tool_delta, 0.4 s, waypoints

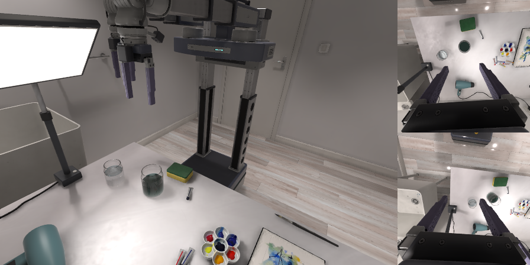R -285 173 768, 0 100 -3, 84 -2 -55, 80. L -159 173 520, 0 100 1, 85 0 -52, 77. Camera 542, 2 48 88, 100 -4 0

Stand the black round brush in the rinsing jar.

R494500495492481485500 L525589500501502470457
